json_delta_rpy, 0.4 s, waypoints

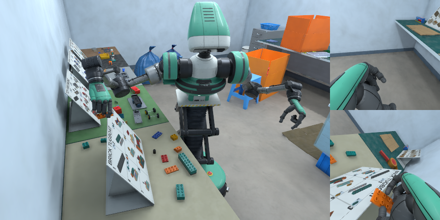R 490 -501 304, 12 -13 -98, 85 53 3, 16, tips 17 25 107, 18 66 109, 7 45 63, -10 42 56, -22 42 51. L 375 395 153, 26 -56 -79, -91 -42 0, 33, tips 15 -14 124, 15 -79 125, 7 -44 74, -10 -41 66, -21 -39 59. Base. Camera 1203 -288 754, -86 4 -51, 5 100 0

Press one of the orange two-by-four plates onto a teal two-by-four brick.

{"right": {"position": {"x": 14.9, "y": 135.8, "z": -51.5}, "rotation": {"roll": 3.2, "pitch": 4.1, "yaw": -4.6}, "grip": 0.01, "thumb": {"thumb_x": -0.2, "thumb_y": 6.9, "thumb_z": -3.1}, "index": {"index_x": 1.0, "index_y": -9.2, "index_z": -4.2}, "middle": {"middle_x": 0.0, "middle_y": -0.8, "middle_z": 0.6}, "ring": {"ring_x": -0.5, "ring_y": -0.5, "ring_z": 0.6}, "little": {"little_x": 0.3, "little_y": 0.0, "little_z": -0.1}}, "left": {"position": {"x": 0.0, "y": 0.1, "z": 0.0}, "thumb": {"thumb_x": -0.1, "thumb_y": -0.1, "thumb_z": 0.0}, "index": {"index_x": 0.0, "index_y": 0.1, "index_z": 0.0}, "middle": {"middle_x": 0.0, "middle_y": 0.0, "middle_z": 0.1}, "ring": {"ring_x": 0.0, "ring_y": 0.0, "ring_z": 0.1}, "little": {"little_x": -0.2, "little_y": -0.1, "little_z": 0.4}}}
